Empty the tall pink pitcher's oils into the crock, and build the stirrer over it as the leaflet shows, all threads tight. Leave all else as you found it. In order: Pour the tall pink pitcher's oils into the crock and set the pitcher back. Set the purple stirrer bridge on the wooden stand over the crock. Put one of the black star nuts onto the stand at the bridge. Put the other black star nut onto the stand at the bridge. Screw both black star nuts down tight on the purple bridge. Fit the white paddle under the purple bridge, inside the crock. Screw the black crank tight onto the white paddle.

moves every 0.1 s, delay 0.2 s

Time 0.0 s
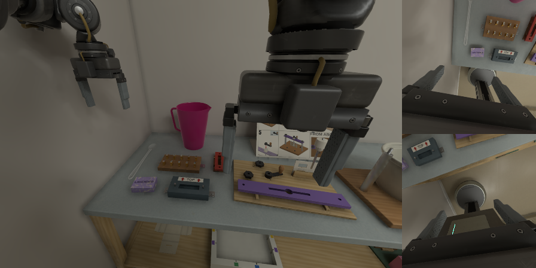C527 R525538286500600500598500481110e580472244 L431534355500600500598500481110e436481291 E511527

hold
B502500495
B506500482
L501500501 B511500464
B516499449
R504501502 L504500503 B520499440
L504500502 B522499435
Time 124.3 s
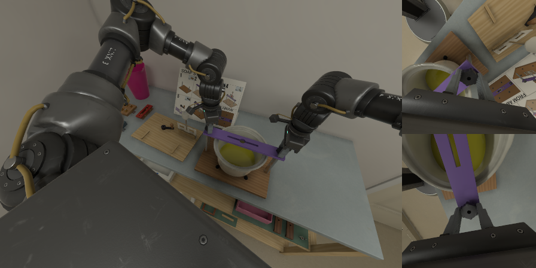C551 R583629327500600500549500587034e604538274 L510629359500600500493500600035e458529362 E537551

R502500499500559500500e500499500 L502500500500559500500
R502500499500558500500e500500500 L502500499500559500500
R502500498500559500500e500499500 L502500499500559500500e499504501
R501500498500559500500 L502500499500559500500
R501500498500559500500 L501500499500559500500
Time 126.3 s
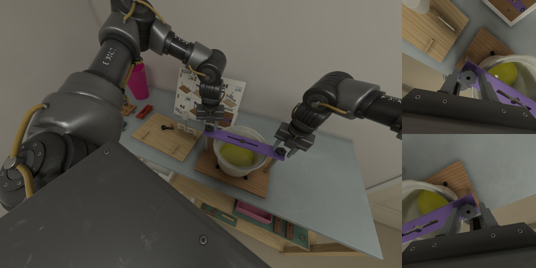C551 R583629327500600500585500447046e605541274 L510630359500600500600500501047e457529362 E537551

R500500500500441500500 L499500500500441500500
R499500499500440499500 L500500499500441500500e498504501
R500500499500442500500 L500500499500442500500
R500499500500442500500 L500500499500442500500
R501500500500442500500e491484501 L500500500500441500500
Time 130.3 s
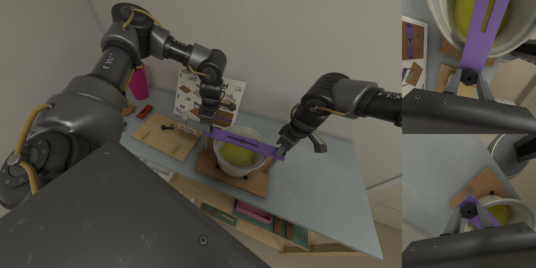C551 R582629327500600500414500449034e602535274 L510630359500600500455500410034e455534364 E537551

R501500500500559500500e503505499 L500500500500559500500
R501500500500559500500e500500500 L500500500500558500500
R501500500500559500500e500500500 L501500501500558500500
R501500500500559500500e500500500 L501500501500559500500
R502500500500559500500e501500500 L501500501500559500500e499499500
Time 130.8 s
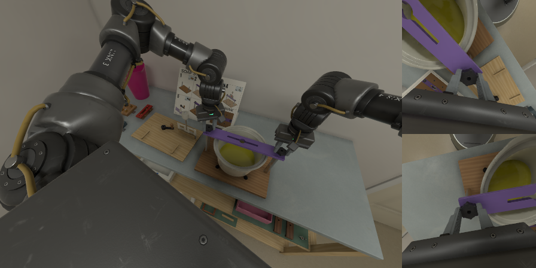C551 R582629327500600500411500545034e604539274 L510630359500600500401500489034e457531363 E537551

R502500500500559500500e500499500 L501500501500559500500
R502500500500559500500e501499500 L501500501500558500500e499501500
R502500500500559500500e500500500 L501500500500559500500
R502500500500558500500e500500500 L502500500500558500500
R502500499500558500500e501500499 L502500500500558500500e499504501
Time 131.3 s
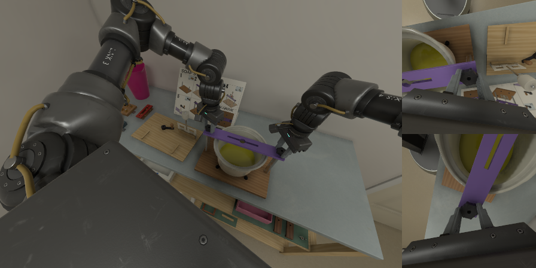C551 R582629327500600500491500600034e604539274 L510630359500600500438500578034e457529362 E537551

R502500499500559500500e502501499 L502500500500558500500
R502500499500559500500e500499500 L502500500500559500500
R502500499500559500500e500500500 L502500500500559500500
R502500499500559500500e500499500 L502500499500559500500e500505501
R502500499500559500500e500499500 L502500499500559500500
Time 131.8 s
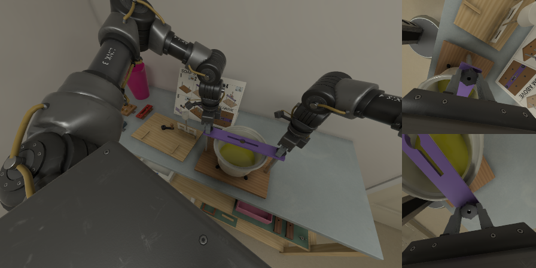C551 R582629328500600500579500561034e604539274 L510630359500600500532500595034e457529362 E537551

R502500498500558500500e500499500 L502500499500558500500
R501500498500559500500 L502500499500558500500
R501500498500559500500 L502500499500558500500
R501500498500547500500 L501500499500547500500
R501500498500525500500 L501500499500526500500
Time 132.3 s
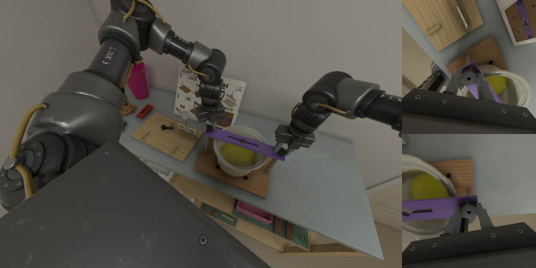C551 R583629327500600500597500475034e605540273 L510630359500600500594500533034e457529362 E537551

hold
hold
hold
R501500499499500500512 L501500499500499500513
hold
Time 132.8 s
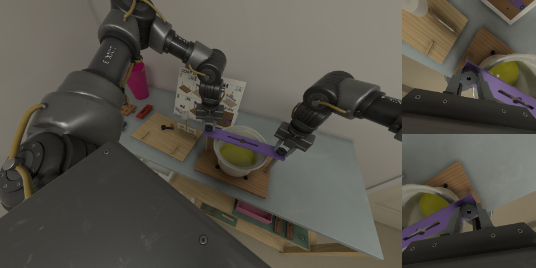C551 R583629327500600501577500437034e606543273 L510630359500600500600500491034e458528362 E537551

hold
R500500499500499500500
R500500500500490500500 L500500500500488500500
R499500500500473500500e498490500 L499500500500467500500
R499499500500459500500 L499500500500449500500
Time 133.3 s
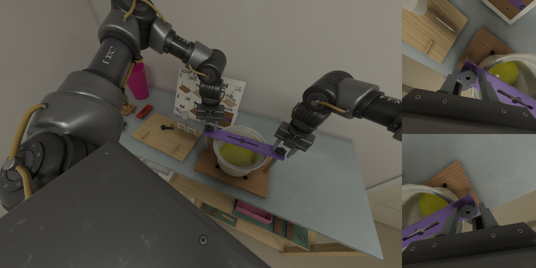C551 R583629327500600500578500438046e605543274 L510630359500600500600500493047e458528362 E537551

R499499500500453500500 L499499499500442500500
R499500500500453500500 L499499500500442500500
R500500499500454500500 L501500500500442500500e499504501
R500500499500454500500 L501500500500442500500
R501500500500454500500e495486500 L501500499500442500500
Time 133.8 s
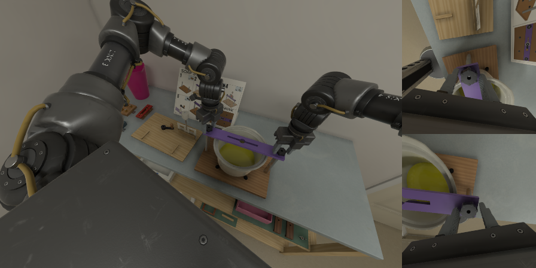C551 R582629327500600500600500503046e604539274 L510630359500600500569500572047e456531363 E537551

R500500499500453500500 L500500499500441500500
R500499500500453500500 L500500500500441500500
R499500500500453500500 L500500500500441500500
R500500500500454500500 L500500500500442501500e500504501
R501500499500453500500 L500500499500442500500
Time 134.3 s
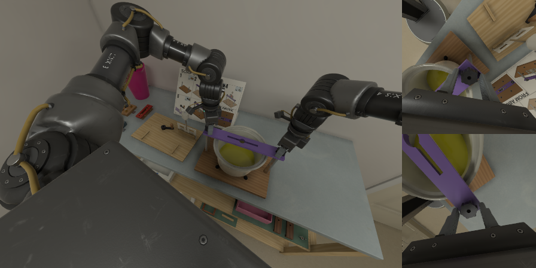C551 R583629327500600500567500574046e601533274 L510630359500600500476500597047e455534363 E537551

R501499499500453500500 L500499500500441500500
R500499500500453500500e499496499 L500500500500441500500
R499500500500454500500e501501499 L500500500500441500500
R500500500500454500500e503503499 L500500500500442500500e502496499
R501500500500453500500 L501499500500441500500e502493499
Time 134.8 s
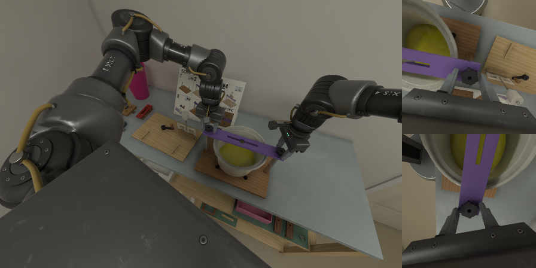C551 R583629327500600500493500600046e599529275 L510630359500600500405500532047e454537364 E537551

R501500500500453500500e501499499 L501499499500442500500
R500500499500454500500 L500500499500442500500
R499500500500454500500e502502499 L499500500500442500500e500503500
R499500500500453500500 L499500500500441500500e502495499
R500500500500453500500e502501499 L500500500500441500500
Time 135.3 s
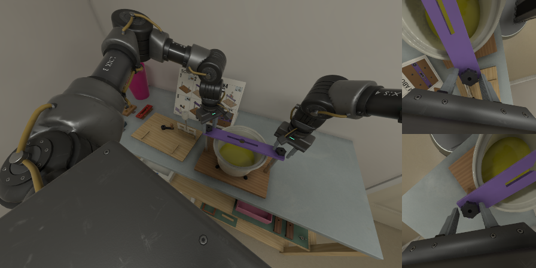C551 R583629327500600500423500564046e598529275 L510630359500600500422500437047e454537364 E537551

R501499500500453500500e501501500 L500500499499441500500
R501500500500453500500e502501499 L500500499499441500500
R500500500500453500500e500500500 L500500500500441500500e500503500
R499500500500463500500 L500500500500454500500e503497499
R499500500500480500500e502501499 L500499500500475500500
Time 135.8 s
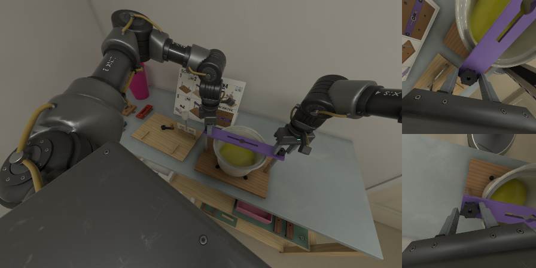C551 R583629327500600500401500489046e599529275 L510630359500600500512500401047e454538364 E537551

R500500499
hold
R501500500500501500478 L500500500500501500478
R500500500
hold
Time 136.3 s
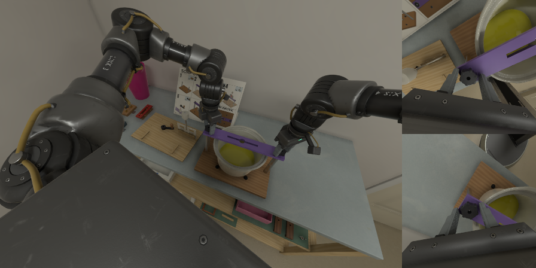C551 R583629327500600500407500464046e599529275 L510630359500600500543500410047e454537364 E537551

R501499500500500500500
hold
hold
R501499500500510500500 L500500499500512500500
R501499500500529500500 L500500499500534500500
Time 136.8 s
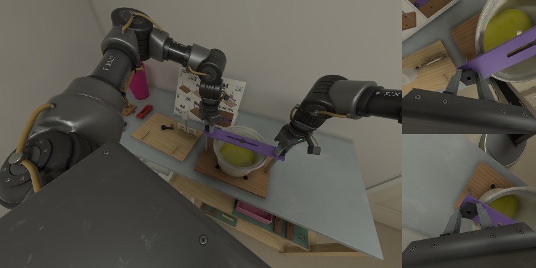C551 R582629327500600500407500464034e599529274 L510630359500600500542500409035e454537364 E537551

R501499500500544500500 L500500499500551500500
R501499500500550500500 L500500499500558500500e502494499
R501499500500551500500 L500500500500559500500
R501499500500551500500 L500500500500560500500
R501499500500551500500 L500500500500560500500e504493498
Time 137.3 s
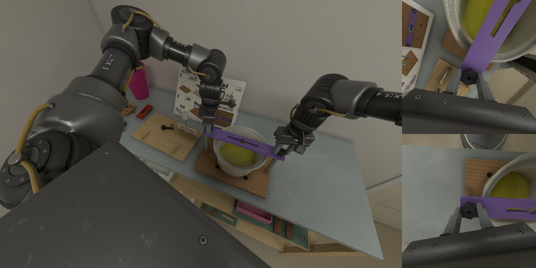C551 R582630327500600500402500522034e601533274 L510630359500600500475500403035e455536364 E537551

R502499500500551500500 L500500500500560500500
R502499500500551500500e504508499 L500500500500560500500
R502499500500551500500e502502499 L501500500500560500500
R502499500500551500500e500500500 L501500500500560500500
R502499500500551500500e501499499 L501500500500560500500
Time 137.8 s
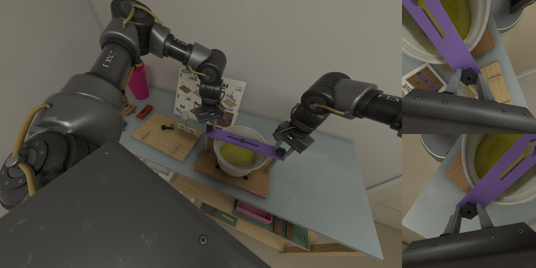C551 R582630327500600500453500588034e604539274 L510630359500600500404500472035e456532363 E537551

R502499500500551500500e502501499 L501500500500560500500
R502499500500551500500e501499499 L501500500500560500500e501500500
R502499499500551500500e501497499 L501500500500560500500
R502499499500551500500e501498499 L501500500500560500500
R502499499500551500500e500499500 L501500500500560500500
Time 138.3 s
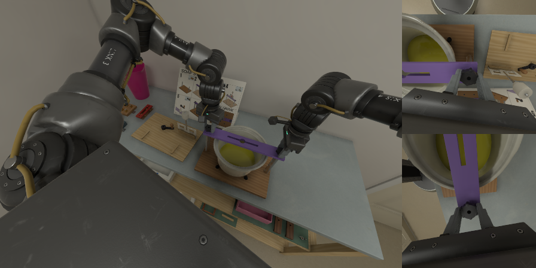C551 R582629327500600500529500596034e604540274 L510630359500600500419500559035e457530362 E537551

R502499499500551500500e501500500 L502500500500560500500e499504501
R502499499500551500500e500499500 L502500500500560500500
R502499499500551500500e500499500 L502500500500560500500
R501499499500552500500e501498499 L502500500500560500500
R501500499500552500500e500501500 L502500499500561500500e499504501
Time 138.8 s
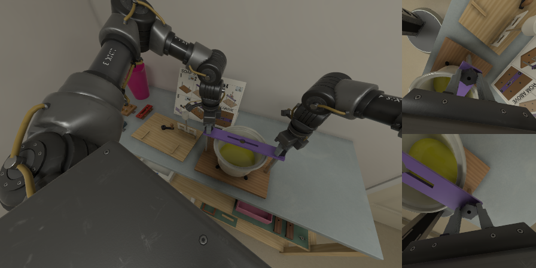C551 R583630327500600500595500532034e604539274 L510630359500600500519500598035e457530362 E537551

R501500499500542500500 L502500499500549500500
R501500499500525500500 L501500499500529500500
hold
hold
hold
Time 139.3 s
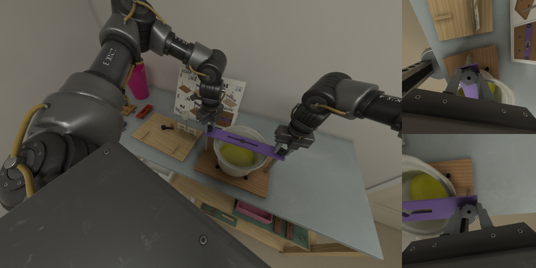C551 R582629327500600500596500473035e604540274 L510630359500600500578500562035e457530362 E537551

L501500500500513500500
L501500500500521500500
L501500500500518500500
hold
L501500500500505500500
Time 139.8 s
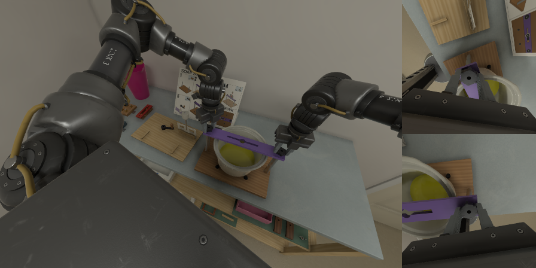C551 R583629328500600501596500472035e605540274 L510630359500600500586500550037e457530362 E537551

hold
hold
R501500499499502500521 L501500500500503500520
hold
hold
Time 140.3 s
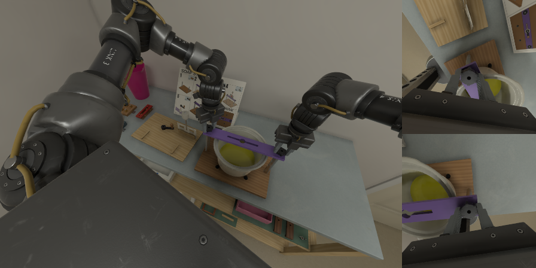C551 R583629327500600501596500471035e605540274 L510630359500600500588500547036e458529362 E537551

hold
R499499500500501500500
hold
hold
L499500500
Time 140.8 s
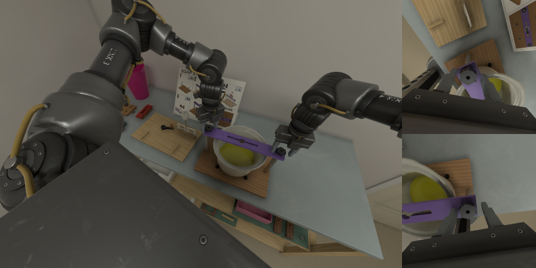C551 R583629327500600500595500470056e604540274 L510630359500600500589500545056e457529362 E537551

hold
hold
L501500499
R500498500 L501498499
R500489500 L500489500
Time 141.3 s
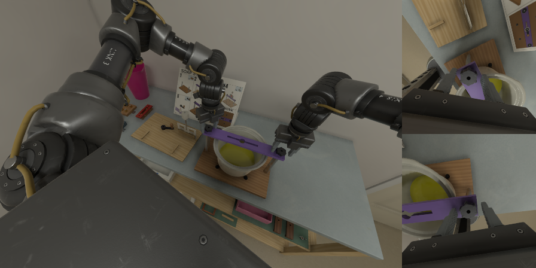C551 R582629327500600500595500469056e604540274 L510630359500600500589500545056e457529362 E537551

R500478500501499500500e499479497 L499478500500498500500
R500470500502492500500e500467493 L497472502500489500500
R498468500505483499500 L494474505500478500500
R497478502508471499500 L490484508500465500500
R496490504511461499503 L487494512500455500500
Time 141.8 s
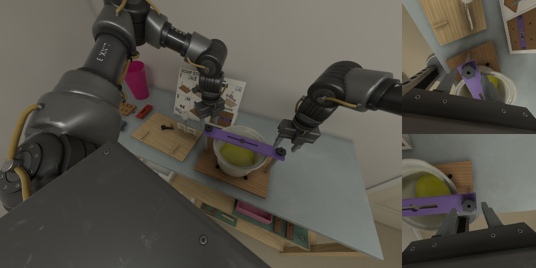C551 R582621328500600502597501476056e604533273 L509622359500600500585500553056e455525361 E537551

R496498506512455499500 L487500513500449500500
R495499506513454499500e518494485 L486502514500448500503
R494498504514455498500e518493484 L486502513500448500500
R492496502515455497500e517494484 L485501513500448500500
R491496501516456495500e516496485 L486500512500448500500
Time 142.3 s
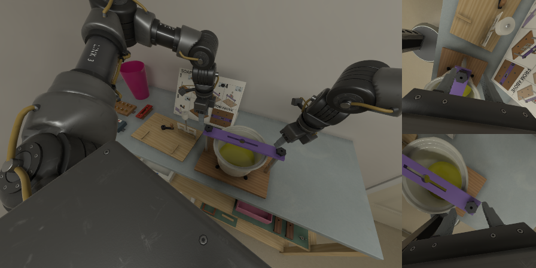C551 R580616330495598518593498536059e611526266 L504619365500600500530500595056e447526361 E537551

R491496500517457493500e516497485 L486501512500448500500
R491495500519458491500e516497484 L486501513500448500500
R490495499520459490503e516499484 L486502514500448500500
R488494497521460489500e517501483 L486501513500448501500
R488493496522461488505e517503483 L486501513501448501503e491502499
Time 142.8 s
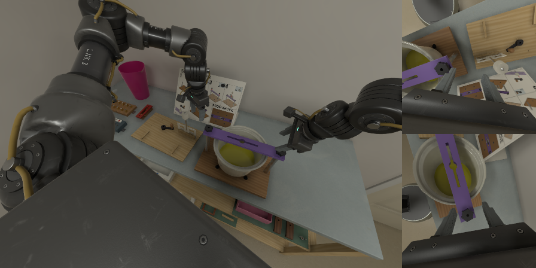C551 R576614330483590539536469588059e619523258 L496620372501600499437501577059e440530362 E537551

R489494494523462486500e516505483 L486501512501448501500e492497499
R490494493525464483500e516506484 L486501513500448500500e491498498
R492495491526466481500e516508484 L487500513500449500500e490502499
R493495490527468479500 L486501513500448500500e489506499
R495496489527471477500 L486501513500448500500e490506499
